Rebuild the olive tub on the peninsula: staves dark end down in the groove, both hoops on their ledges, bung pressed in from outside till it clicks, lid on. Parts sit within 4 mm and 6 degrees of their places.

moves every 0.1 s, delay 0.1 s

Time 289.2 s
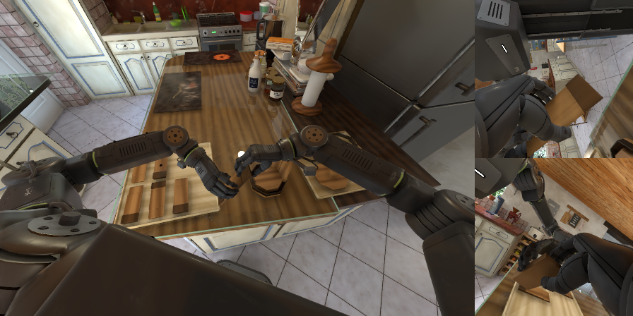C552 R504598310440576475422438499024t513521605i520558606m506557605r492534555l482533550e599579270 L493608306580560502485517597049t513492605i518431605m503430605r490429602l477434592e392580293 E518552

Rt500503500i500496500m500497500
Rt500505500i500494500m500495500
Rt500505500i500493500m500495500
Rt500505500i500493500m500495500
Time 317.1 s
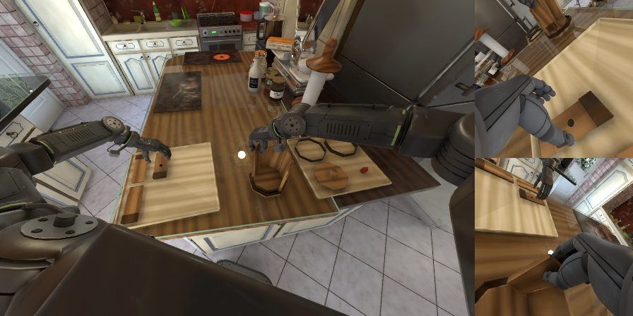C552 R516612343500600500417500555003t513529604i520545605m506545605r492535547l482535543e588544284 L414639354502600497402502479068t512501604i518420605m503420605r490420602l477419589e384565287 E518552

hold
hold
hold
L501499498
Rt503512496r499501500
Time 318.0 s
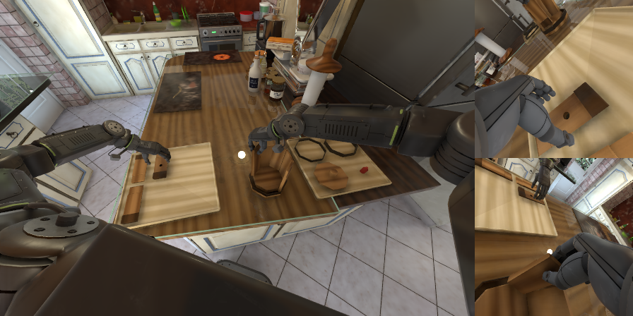C552 R516613344501600501417500556003t514529604i520545605m506545605r491536547l481535543e587543284 L412643354500600500402500480068t512501604i518420605m503420605r490420602l477419589e384566286 E518552

R497505503 L501518498t500494500i500506500m500505500r500505500l500504502
R499508501
R503511497 Lt500494500i500505500m500505500r500505500l500504502
R507513494 L501500498t500495500i500505500m500505500r500505500l500504501
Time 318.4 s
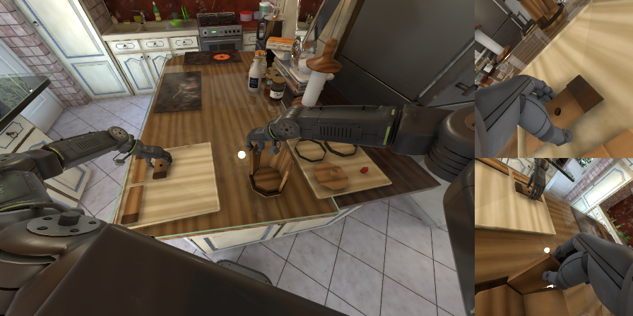C552 R515615346503600504418500557003t514529604i520545605m506545605r491536547l481535543e585543285 L413649354500600500402500480059t512496604i518426605m503424605r490424602l477422591e385569287 E518552

R509511493 Lt500495500i500505500r500505500l500505501
R507508494 Lt500495500i500505500m500505500r500505500l500504500
R505504496 Lt501500500i500501500m500505500r500505500l499501499
R503502497t501512496i499495498 Lm500505500r500499500l499499499
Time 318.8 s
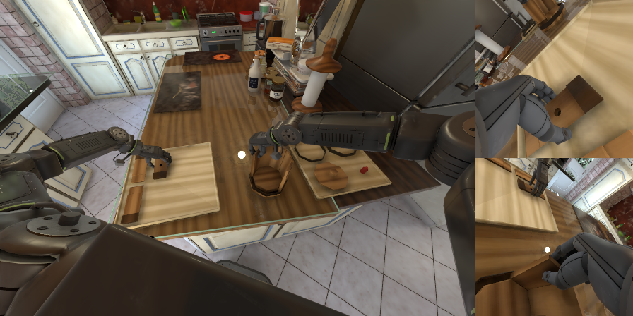C552 R517619345503600504418500557003t514529604i520545605m506545605r491536547l481535543e587545285 L413649354500600500402500480052t512494604i518430605m503428605r490429602l478431593e385569287 E518552

Lm500505500r500499500l499498498
Lt499499500m500502500
Lt499494500i500503500m500501500r500501500l500503498
Lt500489500i500505500
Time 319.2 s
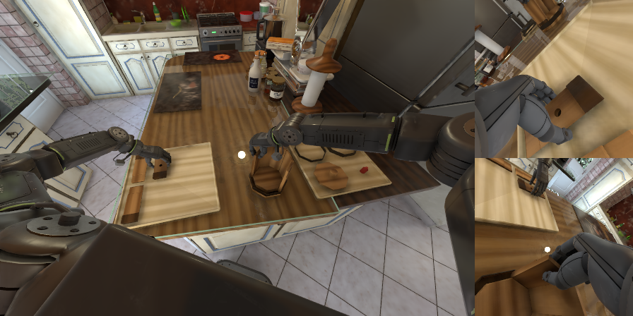C552 R518619344503600504418500557003t513529604i520544605m506545605r491536547l481535543e587545285 L413649354500600500402501480053t513495604i518430605m503430605r489429602l477430592e385570287 E518552

Lt500486500i500507500m500503500
Lr500502500
Lt501487499i500507499m500505499
hold
Rt500509497i499497499m499495498 L501499499
Rt500503499i500499499m500498499 L501494499
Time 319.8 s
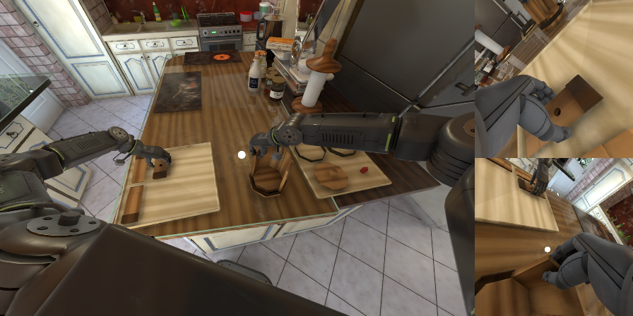C552 R518619344503600504418500557003t513529604i520544605m506545605r491536547l481535543e587545285 L413649354500600500402500480049t513493604i518431605m503431605r489429602l477434591e385570287 E518552

Rt500499500i500501500m500501500 L503486499501501500500
Rt500499500i500501500m500502500 L515471500506502502500
R501498498t500499500i500502500m500503500 L530458501512503504500
R501492498t500498500i500503500m500503500 L545452503517504505500
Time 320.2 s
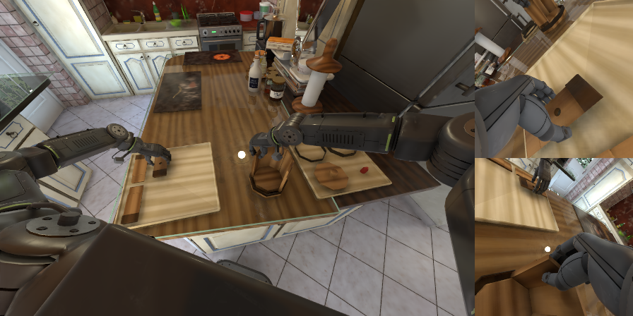C552 R518619344503600504418500557007t513527604i521546605m506546605r491536547l481535543e588545284 L415644354499600504402499481049t514493604i518431605m503431605r489429602l477434591e384567286 E518552

R501483498t500495500i501508500m500507500r500499501l500500501e499488499 L556453503521505506500
R500470498500501500500t500493500i500511500m500510500r500500503e501482497 L562457504522506506500
R501459500500503500500t500496500r500500504l501498504e501477496 L564461505523506506500
R504450506497509502500i499505500m499505500r500499503l501497504e502475494 L565463505523506505500
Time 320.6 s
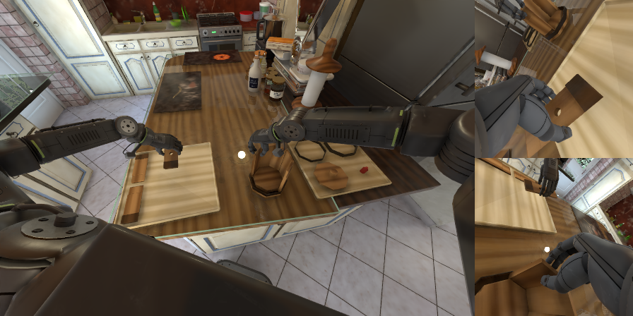C552 R518613344503600504418500558021t513521605i521555605m506555605r491536549l481535544e587542284 L432629357492596526401495486049t514492604i518431605m503431605r489430602l477434591e381559283 E518552

R507445511495515503500r501498504l501499504 L567465505523506505500
R510443516493520505500l500500503 L568466505523506505500
R511442519492523505500r500499503 L568468505524506506500
R511443521492524505500 L568469505524506506500
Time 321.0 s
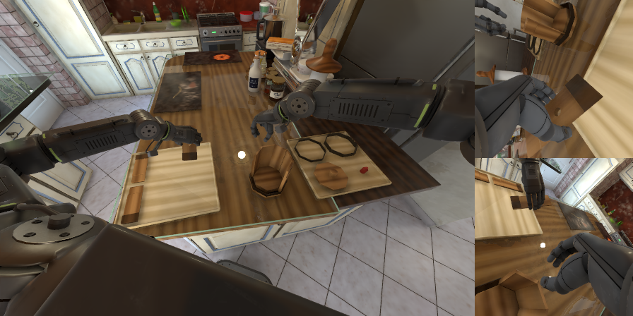C552 R520596348499600498429501571025t513521604i520558605m505558605r492534554l482533549e588533282 L454618360488586550401492491049t514492604i518431605m503431605r489430602l477434591e383562286 E518552

R511443522492524505500l500500501e487477499 L567469505524505506500t499488499m501504500
R510444524492523505500e483478501 L567470505524505506500e535533534
R510445525492523505500e478480503 L566471505524505506500
R509448529492523505500 L565473504524505506500
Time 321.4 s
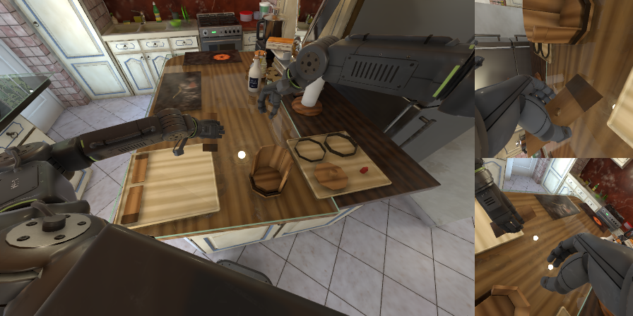C552 R523577356492599489451505587025t513521604i520558605m505558605r492533555l482533550e585526281 L476608363486568572401486494049t513492604i518431605m504431605r489429602l477434591e391572296 E518552

R507454532492524505500 L563475504524506506500
R502468536492524505500 L561476503524506506500
R498483537493523505500 L559478503524506506500
R495498529494519504500 L556479503524505506500
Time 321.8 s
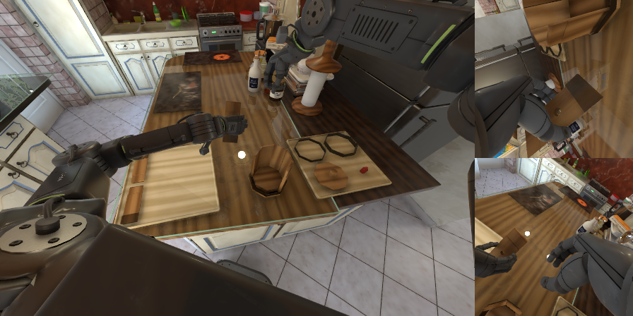C552 R524563367482597483476513596025t513521604i520558605m505558605r492533555l482533550e574522284 L496599365488546588402481496049t513492604i518431605m504431605r489429602l477434591e406582306 E518552

R495507518496514503500 L552482502523505506500
R497508508498509501500 L543485501520505505500
R499505501 L532489500515504504500
L519494499509502503500
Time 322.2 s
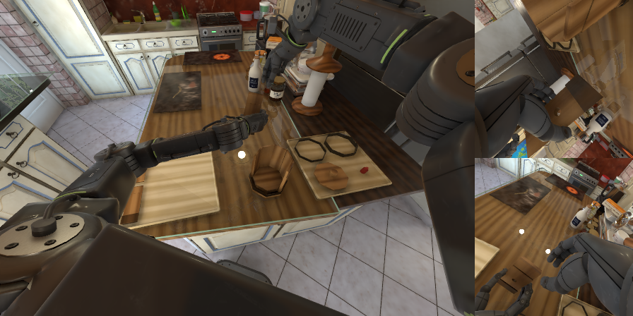C552 R522564374476595481490517598025t513521604i520558605m505558605r492533555l482533550e563526288 L513593366491523597403476496049t513492604i518431605m504431605r489429602l477434591e422588312 E518552

L508497499505501502500
R500500498
hold
hold
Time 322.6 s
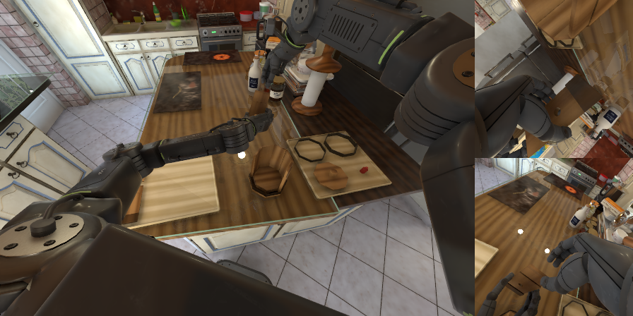C552 R522565374476595481491517598025t513521604i520558605m505558605r492533555l482533550e562526289 L516591367491517598403475496049t513492604i518431605m504431605r489429602l477434591e426589313 E518552

hold
L501499498
hold
R501500497
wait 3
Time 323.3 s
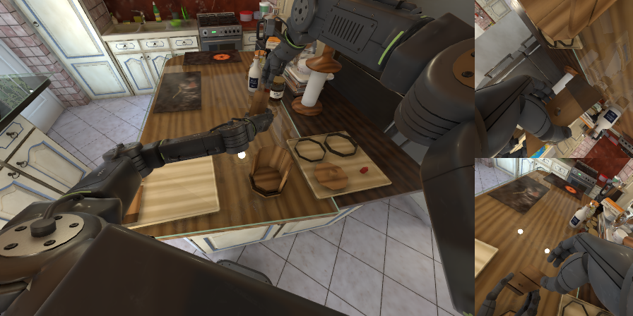C552 R522565374476595481491517598025t513521604i520558605m505558605r492533555l482533550e563526289 L516592367491517598403474496049t513492604i518431605m504431605r489429602l477434591e426589313 E518552

R497510496499500500500
R493521494499499499500e502514504
R491529492498499499500e505519505
R492530492e507520505
R494525493499500499500e505516503
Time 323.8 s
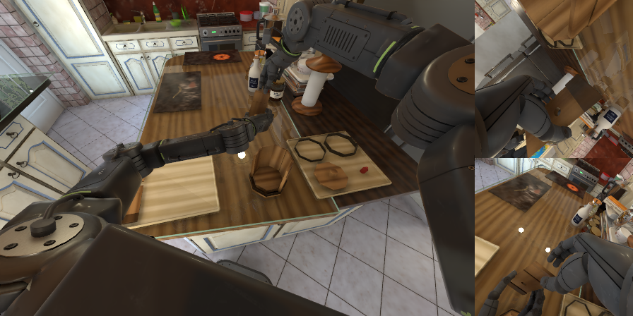C552 R520570373477595480491518598025t513521604i520558605m505558605r492533555l482533550e564529290 L516591367491517598403474496049t513492604i518431605m504431605r489429602l477434591e426589313 E518552

R496518494
R498509495
hold
hold
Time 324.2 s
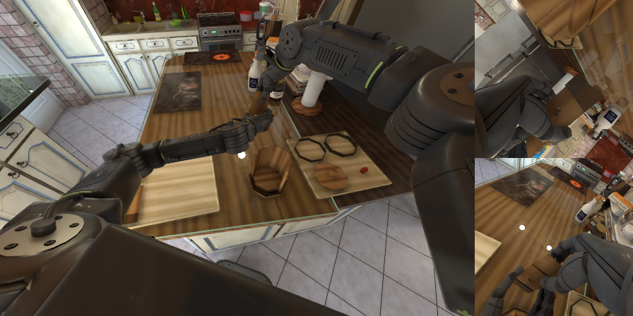C552 R519578372478595479491519598025t513521604i520558605m505558605r492533555l482533550e566533290 L516592366491517598403474496049t513492604i518431605m504431605r489429602l477434591e425589313 E518552

Rt500503500i500498500m500498500
Rt500505500i500496500m500496500
Rm500496500
Rt499504500i500496500m500495500
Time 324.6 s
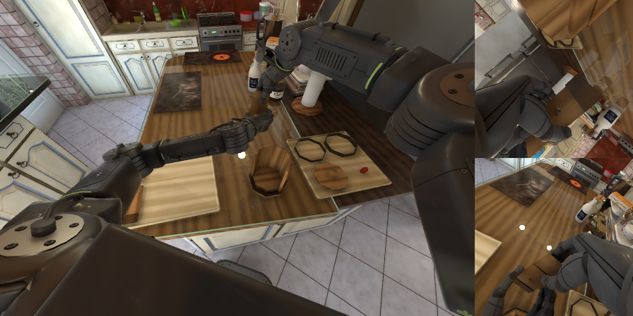C552 R519578371478595479491519598019t513524605i520555605m505555605r492533555l482533550e566533290 L516592367491517598403474496049t513492604i518431605m504431605r489429602l477434591e426589313 E518552

Rt499504500i500496500m500495500
Rt500504500i500496500m500495500
Rt500505500i500496500m500495500
Rt500505500i500496500m500495500
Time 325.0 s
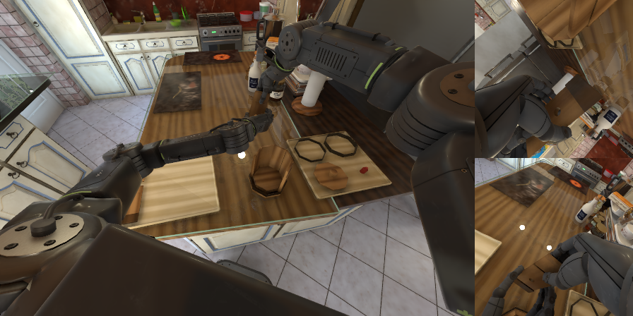C552 R519578371478595479491519598009t513529605i520551605m505549605r492533555l482533550e566533290 L516592367491517598403474496049t513492604i518431605m504431605r489429602l477434591e426589313 E518552

Rt500505500i500496500m500495500
Rt500500499i500495500m500500499
Rt500504499i499499500m500498499
Rt501509497i499498499m500496498
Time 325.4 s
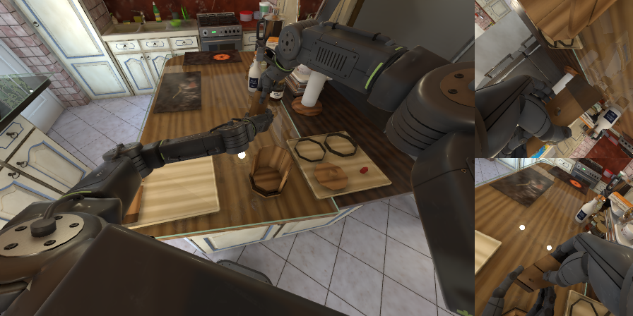C552 R519578371478595479491519598005t513529605i521547606m505548605r492533555l482533550e566533290 L516592367491517598403474496049t513492604i518431605m504431605r489429602l477434591e426589313 E518552

Rt501514496i499497498m500494498r500500498l501500498
Rt501514495i499495498m499493497
Rr500500497 Lt500491499i499505500m499503499r501502500
Rl501500498 Lt500497500i500502500m500501500r500501500
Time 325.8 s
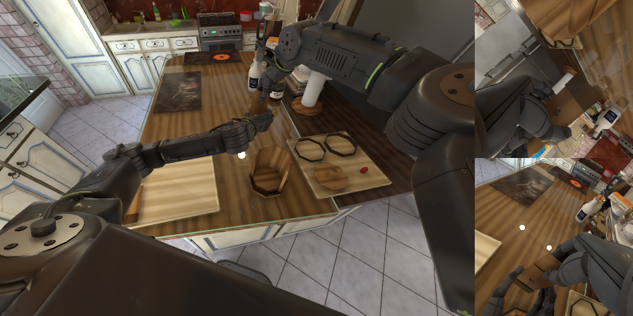C552 R519578371478595479491519598003t513532605i520548605m505547606r492533553l482533548e566533290 L516592367491517598403474496049t513492604i518431605m504431605r489429602l477434591e426589313 E518552

Ri499494498r500500498 Lt500501500i500499500m500499500r500499500
Lt500501500i500499500m501499500r500498500l500498500
Rt501512496r500500498l500500498 Lt500502500i500498500m500498500r500497500l500497500
Lt500502500i500497500m500497500r500497500l500496500
Lt500505500i500494500m500494500r500495500l500493500
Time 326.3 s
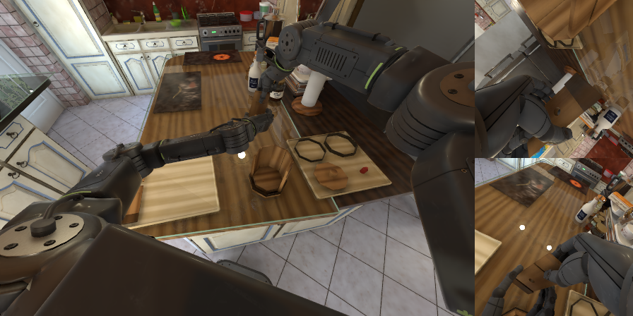C552 R519578371478595479491519598003t512532604i520548605m505547606r492533551l483533546e566533290 L516592367491517598403474496053t513494604i518429605m504429605r490428602l477432591e426589313 E518552

Rr500501498l500501498 Lt499506500i500492500m500492500r500493500l500490499
hold
hold
Ll500498499
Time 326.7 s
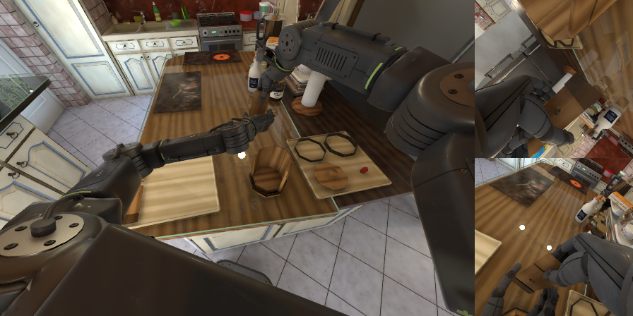C552 R519578371478595479491519598003t512532605i520547605m505547605r492534549l482534544e566533290 L516592367491517598403474496066t513500604i518421605m504421605r490421602l477422590e426589313 E518552

Rr500501499l500501499
L501499496
L502496483
L500495470499500500500
Rr499501499 L483502464492502499500
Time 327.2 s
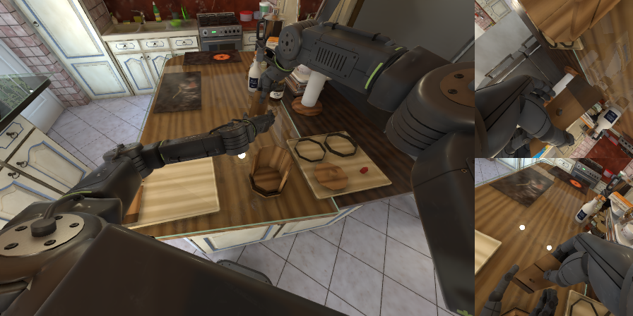C552 R519578371478595479491520598003t512532605i520547605m505547605r492535547l482535543e566533290 L516591364491517598403474496068t512501604i518420605m504420605r490420602l478422591e426589313 E518552

L462512467484503498500e456488486
R500499497 L444520474478503498500
R501498493500499499500 L435523480476502498500
R507495475500498496500 L433524485475501498500
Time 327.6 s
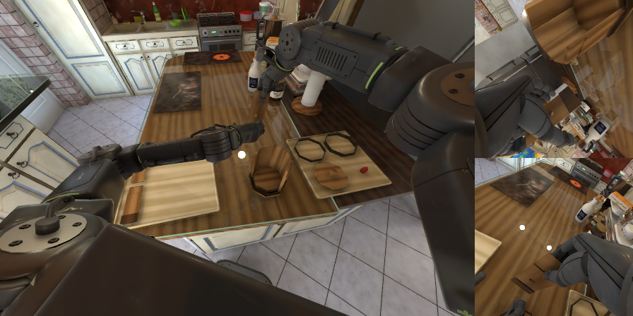C552 R519577371478595479491519598003t512532605i520547605m505547605r491536547l482535542e566533290 L504595354495533594403476503068t512501604i518420605m504420605r490420602l478422591e414587309 E518552

R514491454500497492500 L433524488475500498500
R517492436500496491500e547466472 L433524490475499498500
R516496428500495491500e543466469 L432523493476498499500
R509509427501495491500 L431522497476497499500
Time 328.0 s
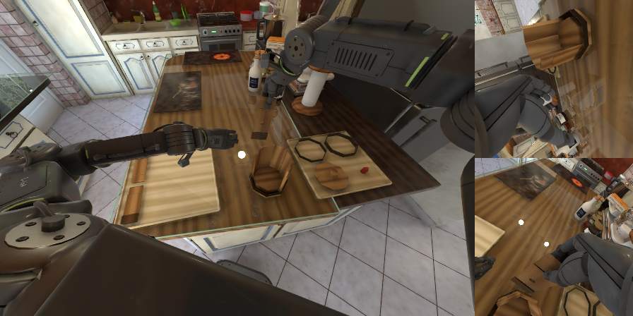C552 R523576357487597479489519598003t512532605i520547605m505547605r491536547l482535542e577526285 L482605350497558582403480510068t512501604i518420605m504420605r490420602l478422591e393574297 E518552

R504523431502495492500 L429522501476495498500
R502539439503495493500 L428521505477494497500
R504549447503496495500 L428520507477493497500
R508554454505496496500e515505493 L430519507478492497500
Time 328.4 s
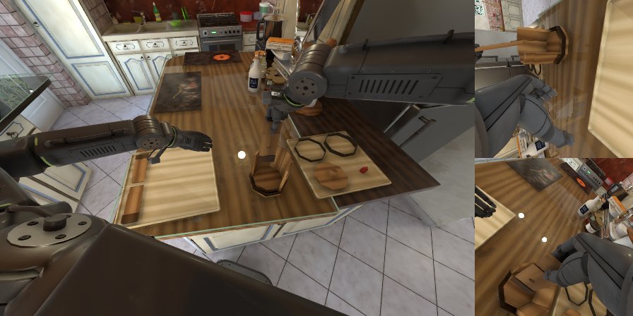C552 R525584337497598483486517598003t512532605i520547605m505547605r491536547l482535542e587519276 L459613350495577563402484511068t512501604i518420605m504420605r490420602l478422591e382559285 E518552

R512555459506496497500 L431519506478491497500
R514552464508496499500 L432519505479490497500
R516548470509497500500 L432519505479490496500
R515539478509497501500 L434520504480489495500
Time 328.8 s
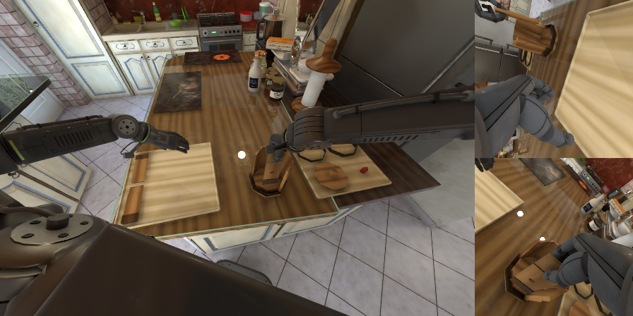C552 R528602324500600490482510598003t512532605i520547605m505547605r491536547l482535542e593522274 L435621352492591541401490504068t512501604i518420605m504420605r490420602l478422591e379552279 E518552

R514530485508498501500 L436521504480488495500
R510519491 L438521502480488494500
R505509495503499500500e505508499 L441521502480487494500
Re501501500 L443522501482487494500
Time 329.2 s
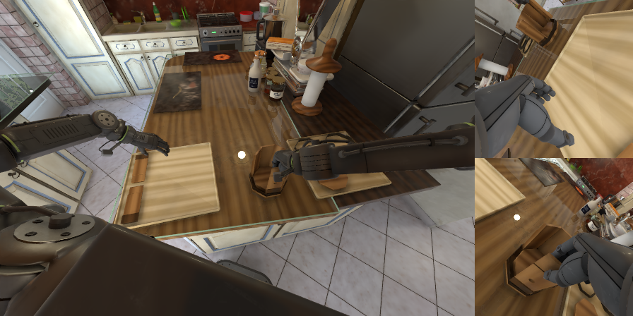C552 R532612320500600499480501598003t512532605i520547605m505547605r491536547l482535542e599531273 L414628353495598518400496493068t512501604i518420605m504420605r490420602l478422591e379553280 E518552

L446523500484488494500
L450526498489491496500
L456526497
L470520497
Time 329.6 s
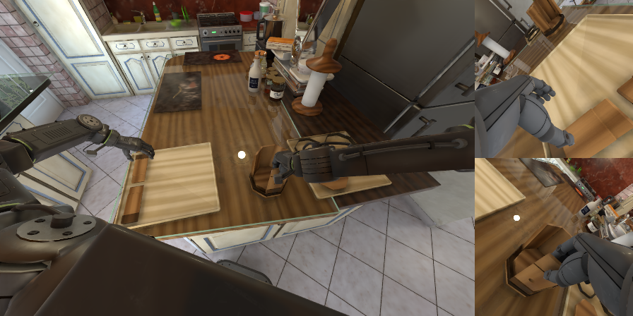C552 R533612320500600499479500598003t512532605i520547605m505547605r491536547l482535542e600531273 L396636353501600501402501481068t512501604i518420605m504420605r490420602l478422591e382561284 E518552

L483512497
hold
L499502498
hold
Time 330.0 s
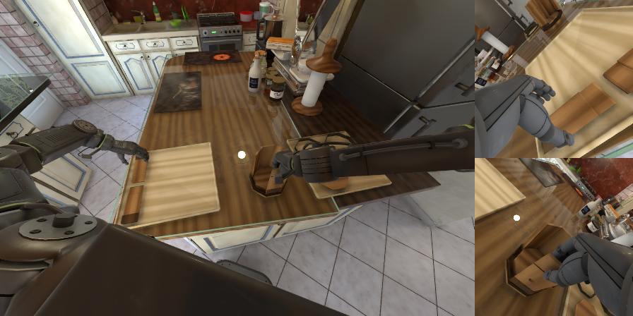C552 R533612320500600499479501598003t512532605i520547605m505547605r491536547l482535542e600531273 L390641353501600500402501480068t512501604i518420605m504420605r490420602l478422591e384565287 E518552

hold
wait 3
Rt500512496i498493497m500494497
R501500499 L501498499
hold
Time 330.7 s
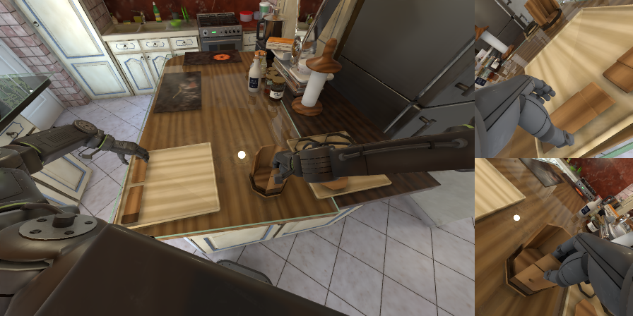C552 R533612320500600499479501598003t512531605i520547605m505547605r491536547l482535542e600531273 L390641353500600500402500480068t512501604i518420605m504420605r490420602l478422591e384565287 E518552

hold
R500499499
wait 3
R504503501501501500500 L501509497
R507505502501501499500 L501519497
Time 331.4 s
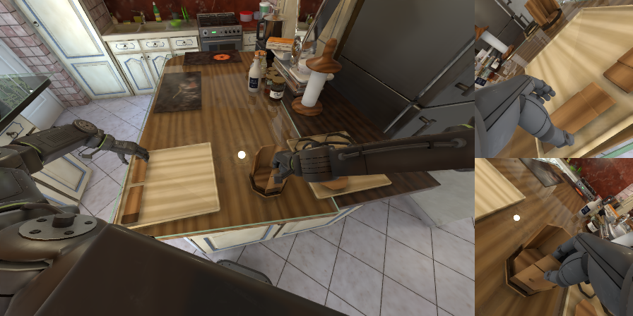C552 R532612320500600499480501598003t512531605i519547605m505547605r491536547l482535542e600531273 L390641353500600500402500480068t512501604i518420605m504420605r490420602l478422591e384565287 E518552

R507505502 L501524497
R504504501 L501522498t500496500i500505500m500503500r500502500l499503501
R502505500 L500514498t500494500i500507500m500505500r500504500l499505501
R501509499i500495498 L501507498t500494500i500507500m500505500r500504500l499505501
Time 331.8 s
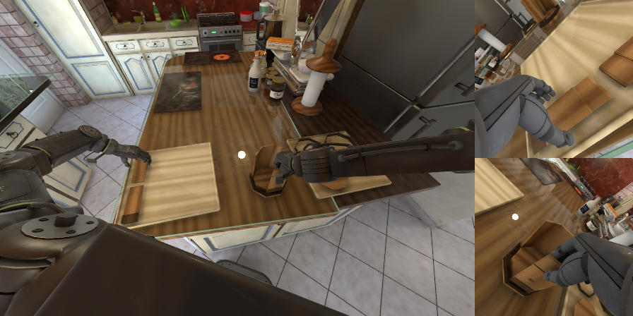C552 R534614321501600500480500598003t512531605i519547605m505547605r491536547l482535542e600532273 L390647352500600500402500480067t513500604i518422605m504421605r490420602l477423591e386569288 E518552

R501513498 Lt500494500i500507500m500505500r500504500l500503500
R501515497e498510505 Lt500495500i500506500m500505500r500504500l500500499
R501511497 Lt500495500i500506500m500505500r500504500l499498498
Lt500500501i500500501m500505500r500504500
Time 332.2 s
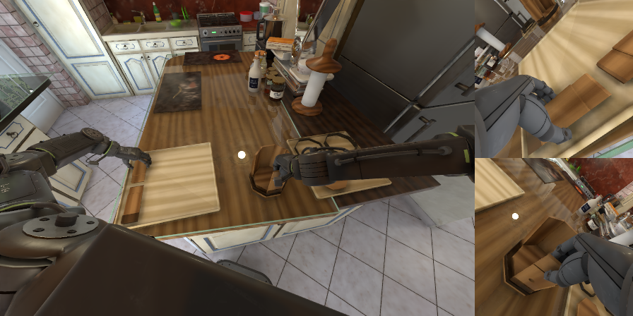C552 R534618321501600500480500598003t512531605i520547605m505547605r491536547l482535542e600536274 L390649353500600500402500480054t513494604i518430605m504426605r490425602l478432593e386571289 E518552

Lm500505500r500505500
Lm500505500r500505500l500503499
Lt500495499i500502499m500499500r500505500
Lt500489499i500505499r500500499
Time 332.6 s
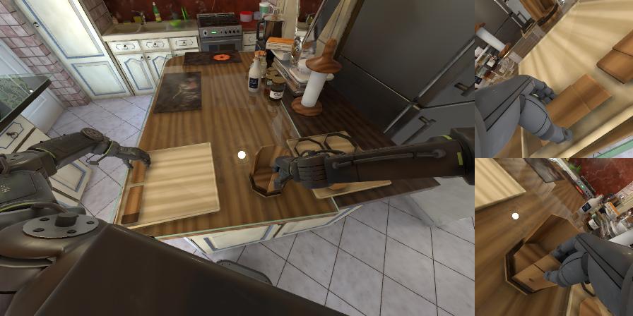C552 R534619321501600500480500598003t512531605i520547605m505547605r491536547l482535542e600536275 L390649353500600500402500480053t512496605i518429606m504431605r490430602l477430591e386571289 E518552

Lt501484499i500507499m500499500r500500499
Lt500486499m500501500r500501500
Lt500486499i500507500m500504500l500501500
Lt500487499
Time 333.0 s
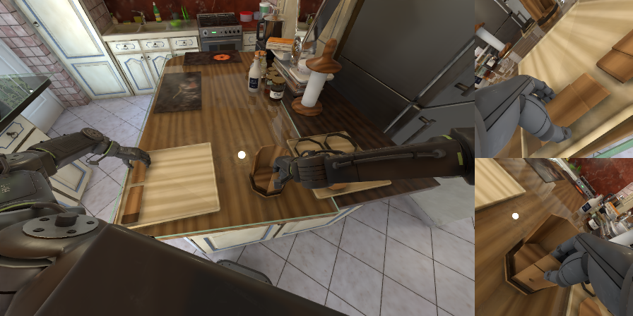C552 R534619321501600500480500598003t512531605i520547605m505547605r491536547l482535542e600536275 L390649353500600500402500480050t513493604i518431605m504430605r489429602l477433591e386571289 E518552

hold
hold
Rt501506498i499497499m500497499 L501494499
Rt500501500i500499500m500499500 L503486499
Rt500499500i500501500m500501500 L514470498499500499500
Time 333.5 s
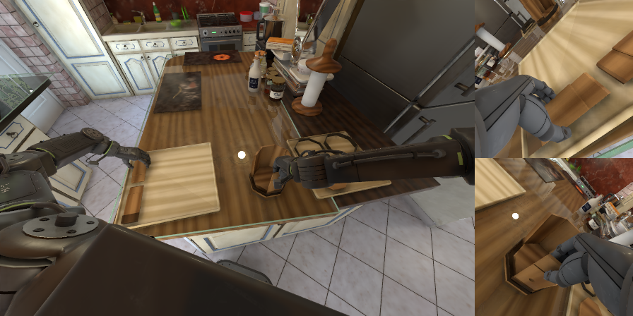C552 R534619321501600500480500598004t512531605i520547605m505547606r491536547l482535542e600536274 L390649352500600500402500480049t513492604i518431605m504430605r489429602l477434591e386571289 E518552

R501499499t500499500i500502500m500502500 L528456497497498498500
R501493498t500498500i500503500m500503500 L543450496493496495500
R501483498t500498500i500503500m500503500 L552451496489493491500
R500470499501499500500t500492499i500508500m500508499r500500502l500499503 L558455496485492488500
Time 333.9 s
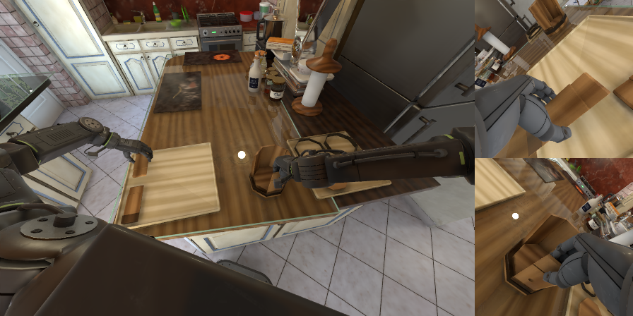C552 R534618321501600500480500598008t512529605i520550605m505550606r491536547l482535542e600536274 L399636352503600496403502478049t513492604i518431605m504430605r489429602l477434591e382563285 E518552

R497460500502498500500r500499503e499471490 L560459496484491486500
R487454503506493501500t501494500m500506500r500498506l501498505e497472491 L562462496483490486500
R476451505511487503500r500500504l500499503e494475493 L563463496483490486500
R466453508514483503500i500501500r500500502 L564464496483490486500
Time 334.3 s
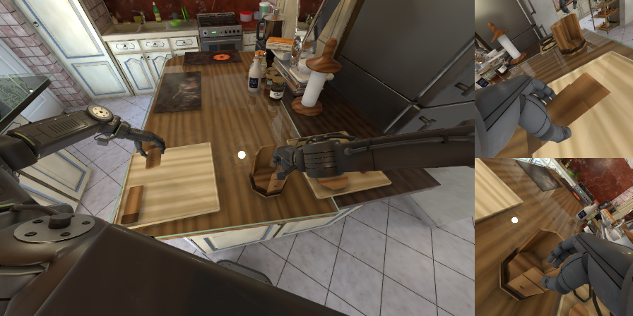C552 R532605322500600504476496597023t512521604i520557605m505557605r491534551l482533547e600528271 L419623350518596479406510466049t513492604i518431605m504430605r489429602l477434591e382560284 E518552

R459456510516481504500r500500502l500500501 L565465496483490486500
R456459512516481504500l501500501 L566466497484490485500e506504511
R455460513516481504500l501500501 L565467498484490485500
R455460513516480504500r500500502l501500501 L564469499484489485500
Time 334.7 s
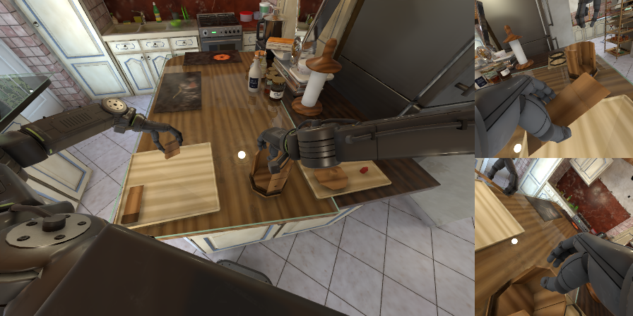C552 R518591326494598521457479588025t512520605i520557605m505558605r491534554l482533548e597522272 L441611349535587465413517454049t513492604i518431605m504430605r489429602l477434591e383560287 E518552

R455461512517480505500l500500502e485497510 L562470498483489486500
R456463512517480505500e486499510 L561471498483489486500
R458465512517480505500 L558472499484490486500
R460469512516480505500 L556474500484489486500
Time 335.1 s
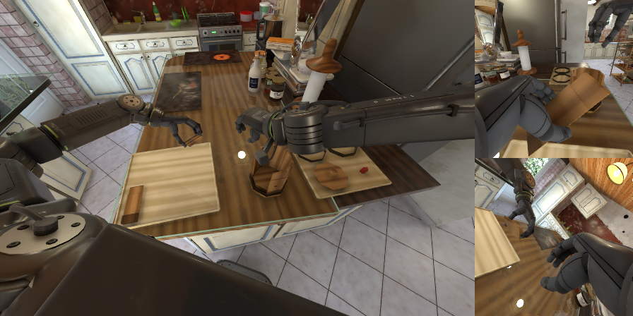C552 R503578331484592536440462571025t512520605i520557605m505558605r491534555l482533550e592520274 L462601349553572455422519440049t513492604i518431605m504430605r489429602l477434591e386563291 E518552

R465473512515481504500 L552475500485489486500
R475482509511486503500 L543479500486491487500
R486490505507492502500 L533484499489493490500
L520490499493495494500
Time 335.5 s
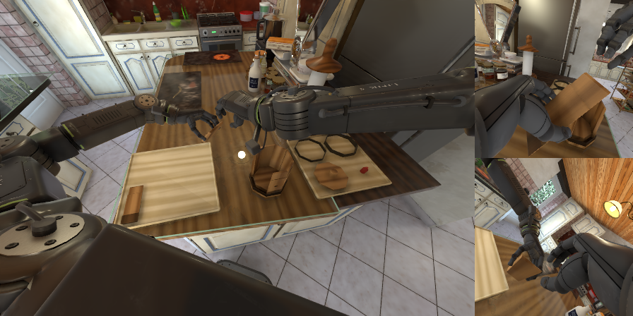C552 R492570336473585545430451551025t512520605i520557605m505558605r491534555l482533550e588522278 L478593349567556451432519429049t513492604i518431605m504430605r489429602l477434591e389566294 E518552

L511495499497497497500
R500499498501500501500 Lt499488499r501502500
hold
hold
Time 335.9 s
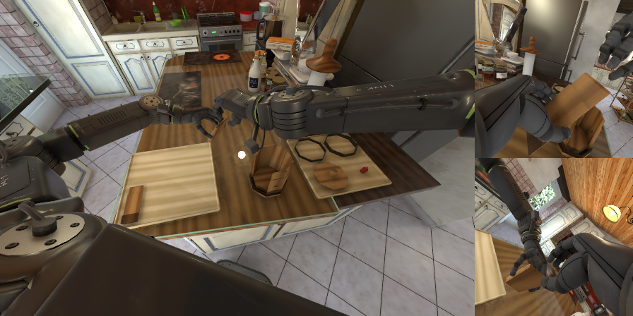C552 R490569336471584546429449549025t512520605i520557605m505558605r491534555l482533550e587523279 L482591349571551451435518426049t512492604i518431605m504430605r490429602l477434591e390567296 E518552

L500499498
R499504501
R496513505499501500500
R493522510
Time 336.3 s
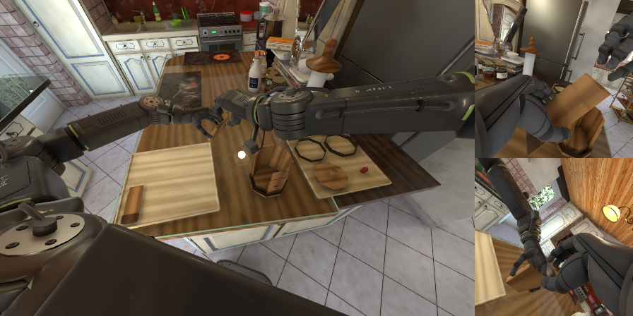C552 R490570336471584546430449549025t512520605i520557605m505558605r491534555l482533550e587524279 L482591349571551451435518426049t512492604i518431605m504430605r490429602l477434591e390567296 E518552

R491526513499502500500
R492525512
R494520509 L501499499t501487499i499507499
R497513505
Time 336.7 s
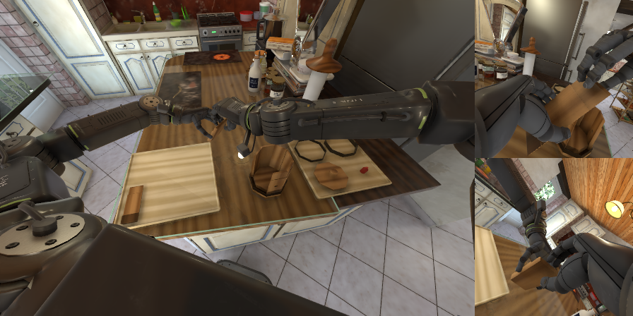C552 R487578341472585545430450551025t512520605i520557605m505558605r491534555l482533550e584531283 L482591349571551451435518426049t512492604i518431605m504430605r490429602l477434591e390567295 E518552

hold
hold
hold
Rt500506500i500496501m500495500
